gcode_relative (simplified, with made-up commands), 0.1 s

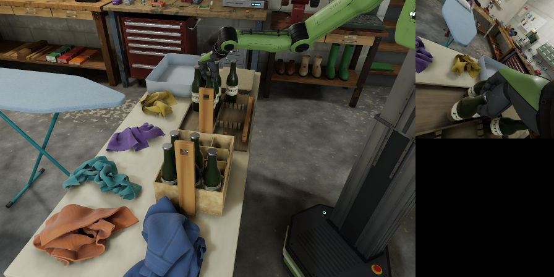R 498 -549 229, -13 -5 -99, 36 -93 0, 21, tips 15 28 124, 24 65 125, 7 64 125, -10 42 56. Base. Camera 966 481 773, -32 -72 -61, -91 40 1

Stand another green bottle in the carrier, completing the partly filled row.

G91 G1 X3.3 Y9.6 Z10.0 A0.3 B0.7 C1.4 S5.8
M100 (thumb) 0.1 3.0 -2.0
M100 (middle) 0.0 -2.0 -1.0
